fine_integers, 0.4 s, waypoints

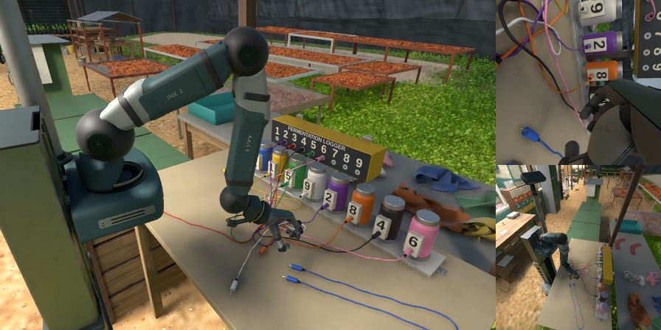R 466 -178 944, 22 -59 -78, 96 29 6, 23, tips 16 21 106, 17 73 108, 6 43 74. Base. Camera 5 -672 1540, 46 76 -46, 85 -52 0
46555,-17768,94431,15292,20092,-4724,2266,1629,2077,10583,1683,7336,10750,616,4350,7400,0,0,0

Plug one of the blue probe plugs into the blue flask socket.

45551,-19377,91095,14056,19839,-5734,2163,1624,2064,10582,1663,7385,10688,625,4290,7380,27,0,11
